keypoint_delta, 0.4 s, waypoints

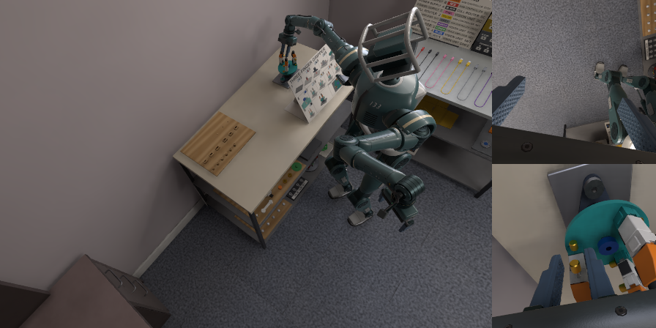R 36 1400 1622, -25 92 -30, 76 0 -65, 26. L 345 1087 397, 0 100 0, -36 0 93, 110. Base. Camera 1548, -13 85 50, 99 15 0

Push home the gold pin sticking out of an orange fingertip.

R500500499514500489485500514 L500500500 B500500500
